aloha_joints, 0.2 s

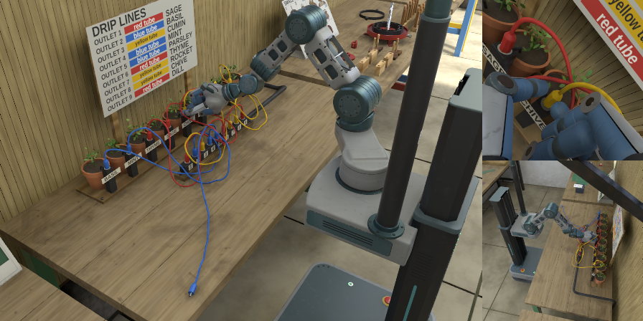R joints 56 -53 38 112 -23 -29 71, 734 -52 122, 84 29 -46, 30 -95 -5, 12, tips 0 -37 157, -17 0 122, 0 -6 143, 23 0 94. Torso joints 551. Base. Camera -217 1057 916, 45 -68 -58, -84 -54 -1
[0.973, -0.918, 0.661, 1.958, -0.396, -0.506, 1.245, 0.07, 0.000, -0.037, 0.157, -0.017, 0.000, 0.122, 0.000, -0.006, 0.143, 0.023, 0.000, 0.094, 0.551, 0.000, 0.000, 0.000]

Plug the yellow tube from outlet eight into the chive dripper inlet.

[0.972, -0.917, 0.660, 1.954, -0.393, -0.498, 1.237, 0.00, 0.000, -0.038, 0.157, -0.024, 0.000, 0.113, 0.000, -0.011, 0.139, 0.024, 0.000, 0.098, 0.551, 0.000, 0.000, 0.000]
